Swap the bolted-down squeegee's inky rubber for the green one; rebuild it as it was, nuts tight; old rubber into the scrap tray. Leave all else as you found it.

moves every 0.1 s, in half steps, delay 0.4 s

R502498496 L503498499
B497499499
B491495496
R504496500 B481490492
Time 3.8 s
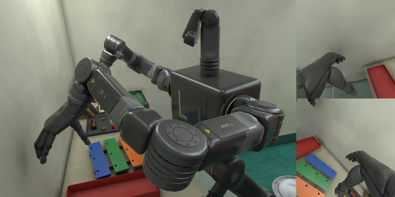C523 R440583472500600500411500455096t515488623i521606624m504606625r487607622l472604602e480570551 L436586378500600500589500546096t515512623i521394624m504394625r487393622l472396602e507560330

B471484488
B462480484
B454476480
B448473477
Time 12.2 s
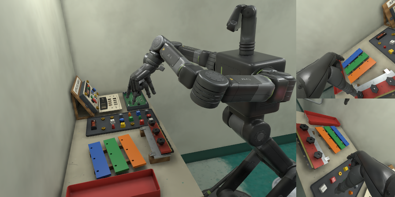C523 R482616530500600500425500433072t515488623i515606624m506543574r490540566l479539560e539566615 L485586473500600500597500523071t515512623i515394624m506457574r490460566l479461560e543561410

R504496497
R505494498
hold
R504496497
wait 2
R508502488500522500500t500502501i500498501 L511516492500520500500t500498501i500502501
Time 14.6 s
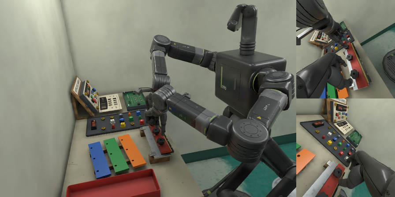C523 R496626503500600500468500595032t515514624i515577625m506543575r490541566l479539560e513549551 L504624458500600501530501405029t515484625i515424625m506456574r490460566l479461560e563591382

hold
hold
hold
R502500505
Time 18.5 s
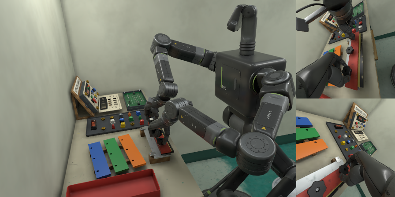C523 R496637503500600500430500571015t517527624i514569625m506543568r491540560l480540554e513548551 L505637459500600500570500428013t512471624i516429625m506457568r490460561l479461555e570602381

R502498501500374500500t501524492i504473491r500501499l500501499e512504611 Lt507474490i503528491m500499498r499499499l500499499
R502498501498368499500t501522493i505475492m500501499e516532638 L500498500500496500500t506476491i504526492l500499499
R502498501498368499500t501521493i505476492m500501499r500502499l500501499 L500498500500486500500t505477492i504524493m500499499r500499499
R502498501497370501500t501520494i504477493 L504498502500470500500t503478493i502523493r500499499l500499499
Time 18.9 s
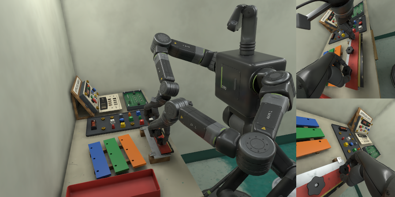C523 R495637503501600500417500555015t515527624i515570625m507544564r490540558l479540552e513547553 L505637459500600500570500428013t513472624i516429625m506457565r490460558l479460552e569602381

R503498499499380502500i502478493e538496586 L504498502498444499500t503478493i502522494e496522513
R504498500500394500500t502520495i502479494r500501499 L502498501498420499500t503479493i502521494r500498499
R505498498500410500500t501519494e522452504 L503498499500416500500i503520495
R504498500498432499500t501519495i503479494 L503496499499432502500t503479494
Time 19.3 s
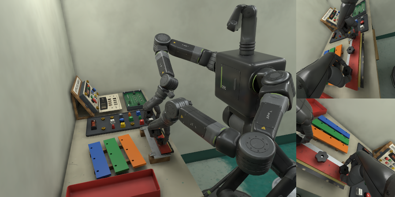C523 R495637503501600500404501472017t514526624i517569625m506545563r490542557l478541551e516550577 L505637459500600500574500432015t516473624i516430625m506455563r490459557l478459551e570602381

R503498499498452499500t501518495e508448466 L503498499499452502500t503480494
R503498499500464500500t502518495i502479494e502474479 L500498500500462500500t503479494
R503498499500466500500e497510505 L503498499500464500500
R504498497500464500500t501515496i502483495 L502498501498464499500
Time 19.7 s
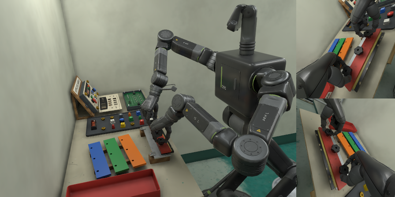C523 R495637503500600501447501415017t514526624i516570625m506545563r490543556l478541551e523544586 L505637459500600500598500478015t516473624i516430625m506455563r490457556l478458551e566607386

R503498499500462500500e492582552 L502498501498464499500
R503498499500462500500 L500498500498462499500
R504498500500458500500t500517495i503483495 L501498498500438500500
R504498500500456500500 L502498501500410500500e446492565
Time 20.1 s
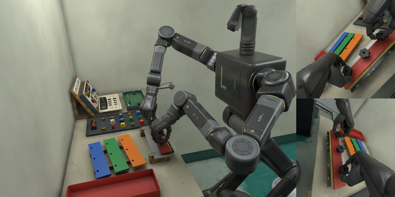C523 R495637503500600500465500406017t516526624i514569625m506545563r490543556l478541551e523541584 L505637459500600501600500500016t516474624i516430626m506455563r490457556l478458551e564608389

R504498500498464499500 L502498501500416500500i501518495e446472554
R503496499497480501500t501519495i503480495 L501498498498454499500
Rt501518495
hold
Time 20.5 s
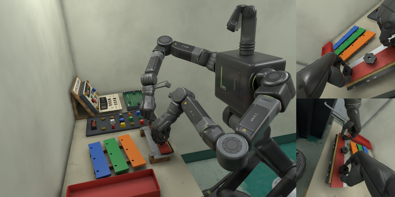C523 R495637503500600500491501400017t515525624i515569625m506545563r490543556l478541551e522555592 L505637459500600501594500534016t515474624i516431626m506455563r490457556l478458551e559610395

R504498497502500501500t500512497i503485496 L502498496500500500500
Rt500514497i503484496
Rt500516496i503482495
Rt501512497i502487497 Lt502485496i501513497
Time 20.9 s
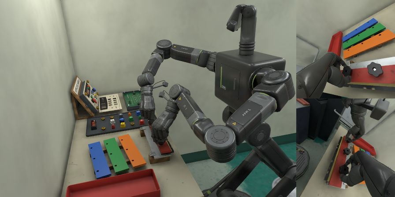C523 R495637503500600499503499400017t515526624i514569625m506545563r490543556l478541551e521561593 L505637459500600500580500560016t516474624i515431625m506455563r490457556l478458551e552607402

R503498499500498500500t500504499i500496499 Lt501496499i501504499
Rt500499500i500501500 L501498498500498500500t500501500i500499500e496492498
R503498499500496500500t500499500i500501500 Lt500501500i500499500e496490498
R506498505t500498500i500502500 L510498498500498500500t500501500i500498500e496486496
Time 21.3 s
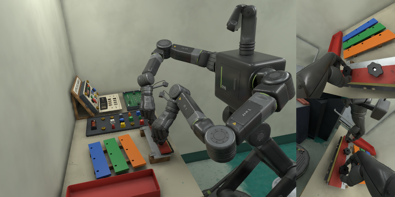C523 R495637503500600500503500400017t515525624i515569625m506545563r490543556l478541551e521561593 L504637459500600500580500560016t516474625i515431625m506455563r490457556l478458551e552607402

R521498526500500500500t500498500i500502500 L534500499500500500500t500501500i500497500e501478485
R532500547500504500500t500494500i500506500m500499502r500499502l500499501 L557500502500504500500t500507500i500494500m500501502r500501502l500501501e501466476
R527498558i501504499m500499506r500499504l500499503 L564498514i500493500m500501506r500502504l500501504e493458487
R511500559t501495500m500498507l500499503 L557498529m500502507r500503505l500501503e480456504
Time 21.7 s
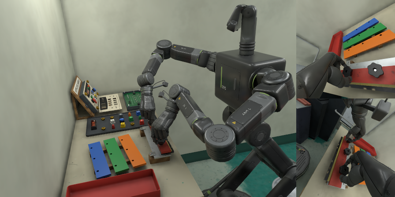C523 R495637503500600500505500400021t514523624i514572626m506545563r490543556l478541551e521561594 L505637459500600500579500561020t516477625i515429625m506455563r490457556l478458551e552605402

R482498549i501492499m500499507r500499506l501499506 L530498544m500501507r500501506l501501505e471464528
R460498531i500491500m500500506r500500504l500500504 L502498550t499501500i501505500m500500505e469474540
R446498505i499493500r500500503l500500503 L471498544i502505500m500499504r500499503l500500503e471468537
R446500478r500500502l500500502 L451500527i503501500r500500502l500500502e477458524
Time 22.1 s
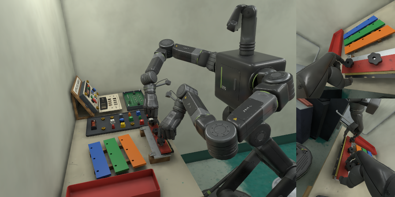C523 R500637511500600500504500400032t514518624i515586625m506544567r490542559l478540553e525561600 L514637459500600500580500560031t516483625i514416626m506457567r490458559l478460553e551600399

R464500455i498502500 L444502497e489454504
R488500443i498506501r500500502 L452500471i501495500r500501501e501454485
R520500447i498510501r500499501 L473498451i500493500r500501501l501500501e512452466
R546500462i499512502r500499501l501499501 L500498446i499493500e518458460
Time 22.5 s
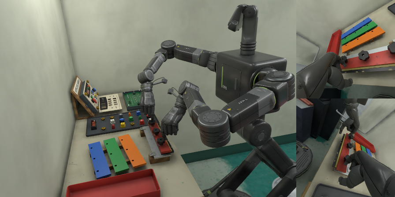C523 R494637516500600499504499400027t515516624i517571625m506543574r490541563l478540558e527564603 L514637468500600499580501560028t515484625i515425625m506457573r490459564l478460557e546594405

R562498493i500510501 L531496455i498493501l500501501e519470462
R559496520i501503500 L552496477e512474475
R536496545i502498500 L554494504i498501500e499474502
R509498554i502494500 L543498526i499504500e487470522
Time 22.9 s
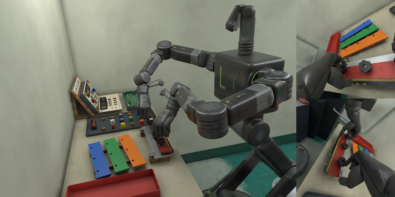C523 R490637508500600499502499400028t515516624i514575625m507544574r490541565l478540559e522563596 L505637464500600500580500560029t515484625i518422625m506456574r490460565l479460559e545585403

R479500547i502491500 L522500542e476464539
R458500530i501489500 L498500548i500504500e471462553
R447498503i499491499 L471498541i501504500e476462548
R449498477502502501500i498497500 L452498525i502501500e486476529
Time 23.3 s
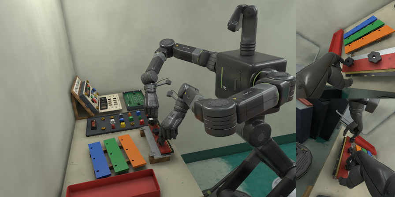C523 R500637512500600500504500400035t515516624i515587626m507544574r490540566l479539560e527561602 L516637461500600500580500560032t515484625i514417625m506456574r490460566l478461560e547578399

R465500454 L444500497e498488504
R488500443i498506501 L452500471i501495500e508496484
R520500447i498510501 L473500451i500493501e518496464
R545500464i498513501 L500500446i499492501
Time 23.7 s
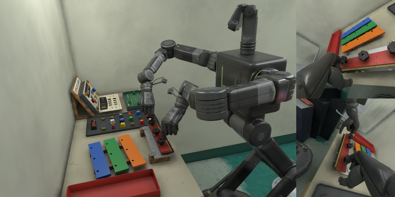C523 R494637516500600499504499400027t515516624i517571625m507544574r490540566l479539560e527563603 L514636468500600499580501560028t515484625i514426625m506457574r490460566l478461560e543572406

R562498493i500512500 L530498453i498492500
R562498520i501504500 L552496472
R539496544i502498500 L555494503i498502500
R509498554i502494500 L543496526i499504500
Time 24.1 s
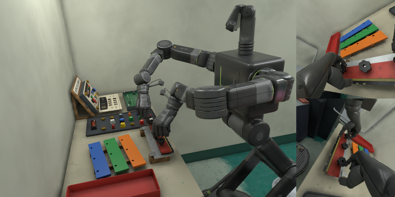C523 R490637508500600500502500400028t515516624i514573625m507544574r490540566l479539560e522562596 L505637464500600500580500559029t515484625i517423626m506456574r490460566l478461560e544570405

R479500547i501491500 L519500543i500504500
R456500530i500491500 L497500547i501506500e476500544
R446498500i499493500 L471500539i502504500
R447500476i498498500 L451500522i502500500
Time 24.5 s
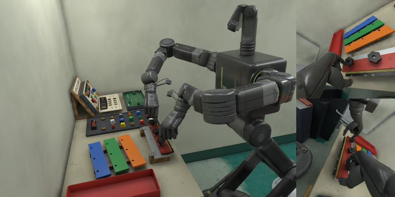C523 R500636511500600500503500400034t515516624i515585625m507544574r490540566l479539560e526561600 L515636460500600500580500560032t515484625i514416625m506456574r490460566l478461560e547570399

R467500454e470492458 L445500495i502497500
R490500444i498507501e470490456 L452500471i501494501
R520500447i499510501e483484471 L472500453i500492501
R546500462i499512501e495488488 L500498446i499492501
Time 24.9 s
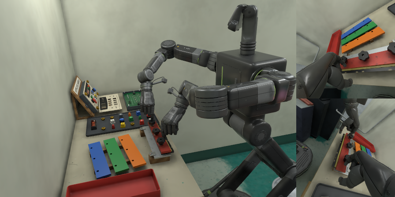C523 R494636516500600500504500400027t515516624i517571625m507544574r490540566l479539560e527563603 L514636468500600499580500560028t515484625i514426625m506457574r490460566l478461560e543571406

R562498493i500510500e512486512 L530498453i498493500
R557496520e522494529 L551494474
R534496544i502498500e528502538 L555496503
R509498554i502494500e529512541 L543498526i499503500
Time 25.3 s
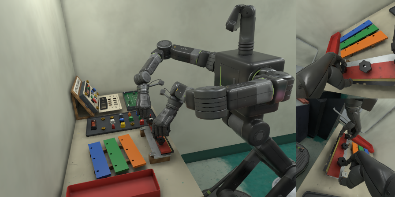C523 R491637508500600500502500400029t515516624i514576625m507544574r490540566l479539560e522562596 L505637464500600500580500559029t515484625i517422626m506456574r490460566l478461560e544570405

R480500548i502491500e521514530 L522500542i499505500
R460500531i500489500e504512509 L498500548i500506500
R447500503i499491500e486506484 L471498539i502507500
R447498476 L450498524i502502500
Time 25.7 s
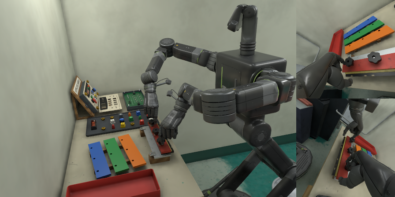C523 R500636511500600500503500400035t515516624i515587625m507544574r490540566l479539560e526560600 L515636460500600500580500560033t515484625i515416625m506456574r490460566l478461560e547570399

R465500454i498501500 L442500496i502499500
R489500445i498506501 L450500471i501495501
R519500449i498511501 L473500451i500494501e518492469
R546500462i499514501 L502498447i499494500
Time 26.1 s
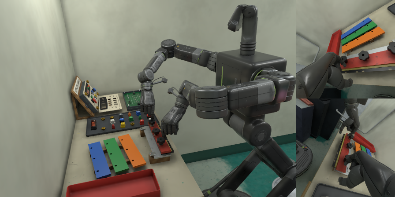C523 R494636516500600500504500400027t515516624i517571625m507544574r490540566l479539560e527562603 L514636468500600499580500560028t515484625i514426625m506457574r490460566l478461560e543571406

R560498492i500511501 L532496453i498494500
R557498520i501502500 L552498472
R531498545i501499500 L555498503
R507498553i501496500 L543498526i499505500
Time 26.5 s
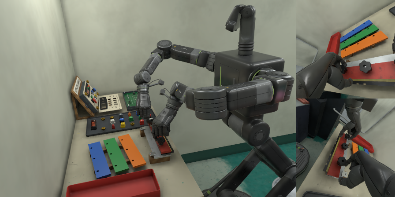C523 R491636508500600500502500400029t515516624i514576625m507544574r490540566l479539560e522562596 L505636464500600500580500559029t515484625i517423626m506456574r490460566l478461560e544571405

R478500545i501495500 L520500541i500505500
R459500529i500494500 L498500548i501507500e475500541
R449498499i499497500e485502481 L473498540i502506500e479496539
R453500474i498500500e473496464 L453500523i502501500e487496527
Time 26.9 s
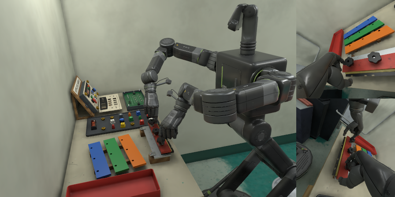C523 R500636511500600500503500400033t515516624i515584625m507544574r490540566l479539560e526560600 L515636460500600500580500560033t515484625i514416625m506456574r490460566l478461560e547570399

R468498453e467490454 L445498495
R494500441i499505500e470492456 L450500471i501495500
R522498437i500507500e476484459 L464498446i500493501
R541496444i500507500 L478496436i499491501
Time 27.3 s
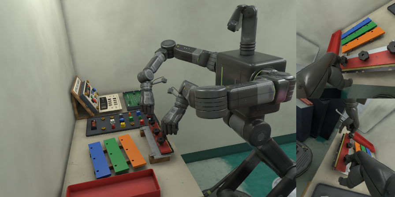C523 R492636516500600500503500400027t515516624i516572625m507544574r490540566l479539560e526562601 L513636469500600500580500560027t515484625i515427625m506457574r490460566l478461560e543570407

R537496465 L494494450i498491501
Ri501500500 Li498497500
R503498499i501498500 L500498500i499502500
Li500504500
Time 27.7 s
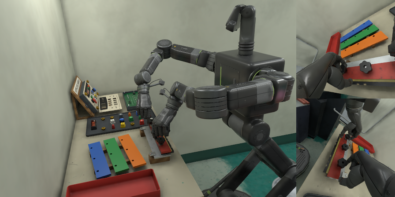C523 R492636506501600500503500400030t515516624i514579625m507544574r490540566l479539560e522561595 L505636463500600500580500559028t515484625i517424625m506456574r490460566l478461560e544570405

hold
Ri500499500
R504496496
R505496494 L504498496
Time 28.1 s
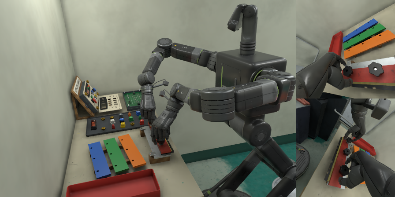C523 R495636503500600500503500400030t515516624i515579625m507544574r490540566l479539560e521559593 L505636459500600500580500560030t515484625i515420626m506456574r490460566l478461560e547569400

hold
hold
hold
R518498522 L530500497
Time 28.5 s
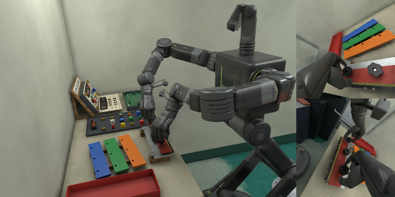C523 R495636503500600500503500400030t515516624i515577625m507544574r490540566l479539560e521559593 L504636459500600500580500560029t515484625i515422626m506456574r490460566l478461560e547569400

R533500546 L558500500
R529498559 L567500509
R512498557 L555498525
R483500547i499496500e520528532 L530498542i500505499
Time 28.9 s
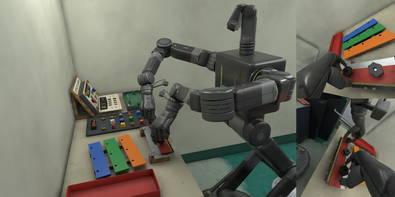C523 R495636503500600500503500400030t515516624i515577625m507544574r490540566l479539560e521559593 L505636459500600500580500560029t515484625i515422626m506456574r490460566l478461560e547569400

R462502532i499496500 L504498551i501506499e474500543
R451500505i499499500 L474500543e477496542
R451500478 L456500525i501501500
R469498454i499504500 L451500496i500498501
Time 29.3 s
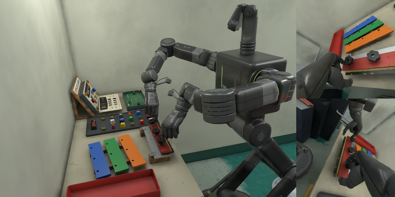C523 R499636514500600500503500400029t515516624i516577625m507544574r490540566l479539560e528562603 L516636462500600500580500560030t515484625i514420626m506456574r490460566l478461560e546571401

R492498440i499506501 L454498471
R522498437i499508501e477482462 L466498447i499495501
R542498443i500506501 L480496437i498492500
R537496462i501502500 L495496453
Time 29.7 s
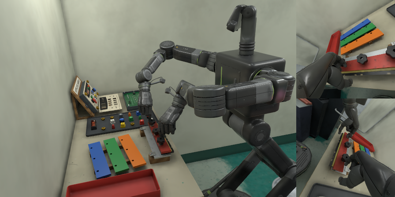C523 R491636515500600500503500400027t515516624i515571625m507544574r490540566l479539560e526564602 L511636469500600499580500560027t515484625i516428625m506456574r490460566l478461560e543570407

R519496485i501499500
Li500501500
hold
hold
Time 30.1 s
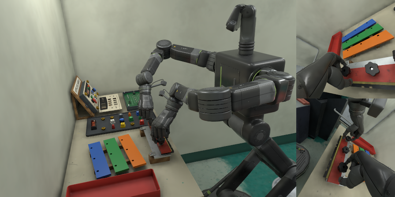C523 R494636503500600500503500400031t515516624i514579626m507544574r490540566l479539560e521561594 L505636459500600500580500560029t515484625i515422625m506456574r490460566l478461560e546570401

Ri500499499
R504498497500504500500t500502500i500496499 L504498497500498500500t500497500i500502500
R504498497500524500500t500505500i500495500 L504498497500488500500t500495500i500505500
R503498499500546500500 L503498499500478500500t500495500
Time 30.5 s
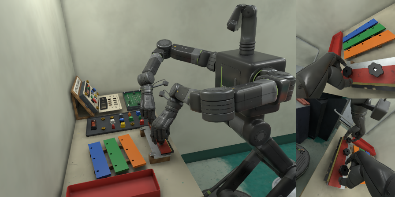C523 R495636503500600500503500400030t515516624i515578626m507544574r490540566l479539560e521561593 L504636459500600500580500560029t515484625i515422625m506456574r490460566l478461560e547570400

R501496498499558502500t499504500i500496500e511420474 L502498501500474500500t500495500i500505500
R503496499500554500500t499503500i500495500 L503498499500482500500t500495500i500505500
R505496498500548500500t500503500i500495500e507438468 Lt500495500i500505500
R505498498501546498500t500504500i500495500e502484492 Lt500499500i500501500
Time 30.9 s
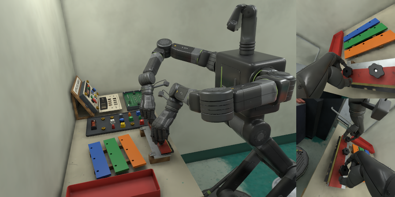C523 R495636503500600500494500400025t515519624i515574625m507544574r490540566l479539560e521560593 L504636459500600500577500563024t515481625i515426625m506456574r490460566l478461560e546570400

R504500497500544500500t500504500i500500499e496528516 L503500499500498500500t501493498i501506499m500500499r500500499l501499499
R500498500499532502500t500501500 Lt501486496i502512497m500500497r500500497l501500497
Rt501505499i501493499l500500499e498530517 Lt501482495i502516495l501500497
Rt501510498i502485498m500500497r500500497l500500498e499520511 Lt501484496i502516496m500500497r500500497l501500497
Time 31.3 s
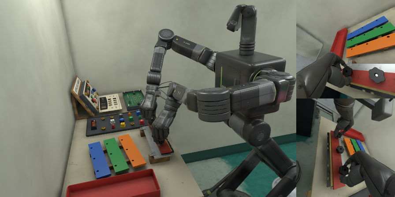C523 R496636503500600500460500408019t515523624i515570626m507544574r490540566l479539560e523546588 L504636459500600500570500571019t515477625i515429626m506457574r490460566l478461560e545571403

R501498498500498500500t501516496i502481495l501500497e499520511 L501498498500498500500t501484496i502517496m500500497r500500497l501500497
R503498499500488500500i502482495m500500497r500500497e500516509 L501496498500488500500m500500497
R502498501500474500500t501517496i502482495m500500497r500500497l501501497e502514510 L503498499500474500500m500500497r500500497l500500498e490490520
R502498501500464500500m500500497e502516510 L503496499500464500500e488478534
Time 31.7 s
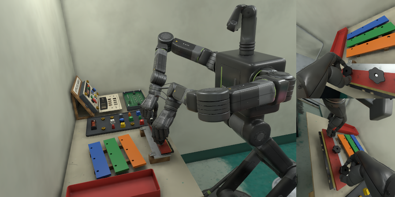C523 R495636503500600500444500417017t515525624i515569625m507544573r490540565l479539559e523551592 L504636459500600500570500572016t515475624i516431625m506456571r491460563l479461557e545571403

R502496501500458500500m500500497r500500497l500500498e499526511 L503496499499460502500m500500497r499499497l500499498e485470535
R500494500500458500500m500500497r500500497l500500498 L503494499499458502500e487472536
R502496501500458500500 L503496499500458500500m500500497
R501494498500458500500m500500497r499501498l500501498 L500494500500458500500m500499498r500499499l500499499e489496526
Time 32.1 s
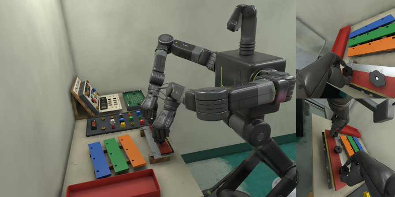C523 R495636503500600500454500411016t515525624i515567625m507544569r491540561l479539555e523553593 L504636459501600500562500579016t515475624i516431625m506456568r491460560l479461554e544571405

R503494499500460500500 L503496499500460500500e490492529
R503494499500470500500 L503496499500472500500
Rt501517495m500501498r500501499l500501499 Lm500499499r500499499l500499499
hold
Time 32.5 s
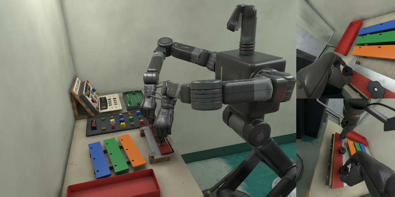C523 R495635503500600500483500401016t515525624i515568625m507544565r490540558l479540553e522560595 L504635459500600500534500594016t515475624i516431625m506456564r490460557l479460552e541567412

hold
Rr500501499l500501499 Lr499498499
R497492496 L496490498500498500500
R490476493 L486476493500496500500
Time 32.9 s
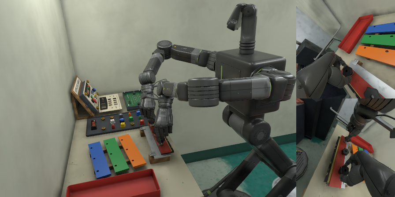C523 R495635503501600500496500400016t515525624i515568625m507544563r490541557l478541552e522562595 L504635459500600500522500598017t515475624i516431625m506455563r490459556l478458551e540565415

R470470485500498500500e497496496 L464472482500490500500e502468510
R438482471500496500500 L433486464500480500500e497474519
R412500461500494500500e478512464 L407506454500472500500e490500529
R398506454500494500500e456532422 L395522450502470501500e485528535
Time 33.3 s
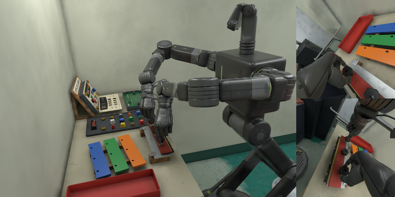C523 R495634503501600500496500400017t515525624i515567625m507545563r490542556l478542551e522562595 L504634459500600500521500598017t515475624i516431625m506455563r490457555l478458551e540565415

R398516454502494501500 L410542455499474502500
R406528455502494501500 L446560473499484502500
R424540464 L479566488
R456556480499498502500 L500554496
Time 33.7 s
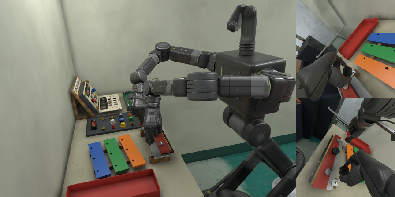C523 R482632497500600499499499400017t515525624i515567625m507545562r490542556l478542551e518564588 L490632452501600500508500600017t515475624i516431625m506455563r490457555l478458551e539562418

R486558493e493540474 L503532499
R500546500e496526487 L504512500
R502526501e497514492
R503512499e498508495
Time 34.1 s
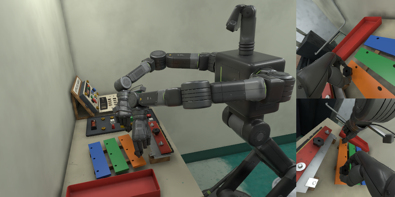C523 R465638489501600500502500400017t515525624i515567625m507545562r490542556l478542551e511572572 L480644447501600500498500600017t515475624i516431625m506455563r490457555l478458551e536571424

hold
Rt500517496r499501500
hold
Rt500515496i503485496r500501500 Lt501486497i501514497
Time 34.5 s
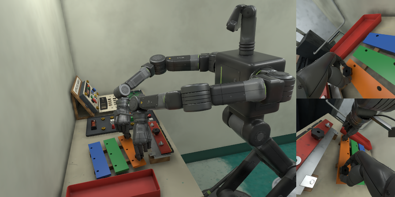C523 R464647489501600500503500400017t515525624i515567625m507545562r490542556l478542551e510578569 L480647447500600500498500600017t515475624i516431625m506455563r490457555l478458551e536574424

Rt500506499i501494499 Lt501494499i501506499
R503498499500502500500t501500500i500501500r500499500 Lt500501500i501500500
Rt501499500r500499500 L503500499500502500500t500501500i501499500
R501498498500504500500t501499500i500502500 Lt500502500i500498500
